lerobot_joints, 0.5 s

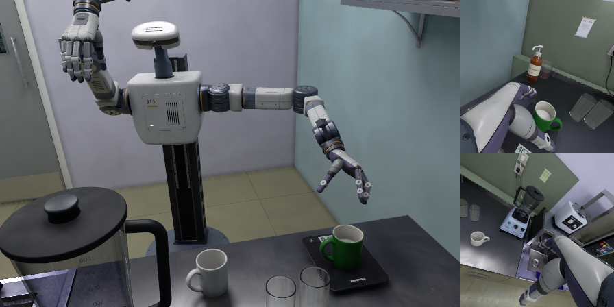R joints 133 -3 -83 25 87 -98 29, 625 -34 548, 0 0 -100, 100 0 0, 96, tips 15 -12 123, 21 106 124, 4 106 125, -13 107 122, -28 104 102. L joints 78 86 -81 85 63 -24 90, 633 596 187, 71 -38 -60, -54 -84 -9, 96, tips 15 12 123, 21 -106 124, 4 -106 125, -13 -107 122, -28 -104 102. Torso joints 606. Camera 1524 359 733, -90 -7 -42, -5 100 -5
{"right_j1.pos": 132.7, "right_j2.pos": -3.4, "right_j3.pos": -83.2, "right_j4.pos": 25.3, "right_j5.pos": 86.7, "right_j6.pos": -97.9, "right_j7.pos": 28.9, "right_grip.pos": 100, "right_thumb_x.pos": 15.0, "right_thumb_y.pos": -12.0, "right_thumb_z.pos": 123.1, "right_index_x.pos": 21.1, "right_index_y.pos": 105.6, "right_index_z.pos": 124.2, "right_middle_x.pos": 4.0, "right_middle_y.pos": 106.3, "right_middle_z.pos": 125.3, "right_ring_x.pos": -12.5, "right_ring_y.pos": 106.7, "right_ring_z.pos": 121.6, "right_little_x.pos": -28.1, "right_little_y.pos": 104.4, "right_little_z.pos": 102.2, "left_j1.pos": 78.1, "left_j2.pos": 85.9, "left_j3.pos": -81.0, "left_j4.pos": 84.9, "left_j5.pos": 63.3, "left_j6.pos": -24.4, "left_j7.pos": 90.4, "left_grip.pos": 100, "left_thumb_x.pos": 15.0, "left_thumb_y.pos": 12.0, "left_thumb_z.pos": 123.1, "left_index_x.pos": 21.1, "left_index_y.pos": -105.7, "left_index_z.pos": 124.2, "left_middle_x.pos": 4.0, "left_middle_y.pos": -106.2, "left_middle_z.pos": 125.3, "left_ring_x.pos": -12.5, "left_ring_y.pos": -106.9, "left_ring_z.pos": 121.5, "left_little_x.pos": -28.1, "left_little_y.pos": -104.4, "left_little_z.pos": 102.2, "t1.pos": 606.0}

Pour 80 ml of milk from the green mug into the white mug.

{"right_j1.pos": 132.8, "right_j2.pos": -3.5, "right_j3.pos": -83.2, "right_j4.pos": 25.2, "right_j5.pos": 86.7, "right_j6.pos": -97.9, "right_j7.pos": 28.9, "right_grip.pos": 100, "right_thumb_x.pos": 14.9, "right_thumb_y.pos": -12.0, "right_thumb_z.pos": 123.1, "right_index_x.pos": 21.1, "right_index_y.pos": 105.6, "right_index_z.pos": 124.2, "right_middle_x.pos": 3.9, "right_middle_y.pos": 106.3, "right_middle_z.pos": 125.3, "right_ring_x.pos": -12.6, "right_ring_y.pos": 106.7, "right_ring_z.pos": 121.6, "right_little_x.pos": -28.2, "right_little_y.pos": 104.3, "right_little_z.pos": 102.2, "left_j1.pos": 58.7, "left_j2.pos": 84.9, "left_j3.pos": -73.9, "left_j4.pos": 81.0, "left_j5.pos": 11.1, "left_j6.pos": -10.4, "left_j7.pos": 153.2, "left_grip.pos": 100, "left_thumb_x.pos": 15.0, "left_thumb_y.pos": 12.0, "left_thumb_z.pos": 123.1, "left_index_x.pos": 21.1, "left_index_y.pos": -105.7, "left_index_z.pos": 124.2, "left_middle_x.pos": 4.0, "left_middle_y.pos": -106.2, "left_middle_z.pos": 125.3, "left_ring_x.pos": -12.5, "left_ring_y.pos": -106.9, "left_ring_z.pos": 121.5, "left_little_x.pos": -28.1, "left_little_y.pos": -104.4, "left_little_z.pos": 102.2, "t1.pos": 606.0}
